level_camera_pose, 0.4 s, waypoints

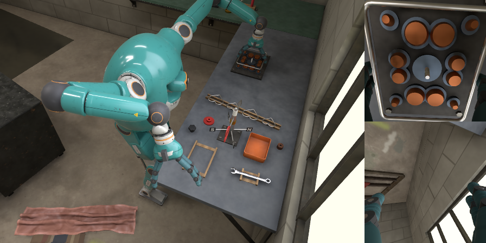R -1 802 445, 24 85 -47, 95 -30 -5, 126, tips 0 -75 146, 12 74 147, -12 74 147. L 449 1029 1421, 0 100 1, 92 0 -40, 126, tips 0 84 140, 12 -83 141, -12 -83 141. Base. Camera 1075, 2 75 66, 100 -2 0
R500700361524585453595470495126t500500500i500500500m500500500 L612757605500600501592500460126t500500500i500500500m500500500 B500500500

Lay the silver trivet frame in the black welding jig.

L613762605500600501592500460126t500485507i500512505m500512505
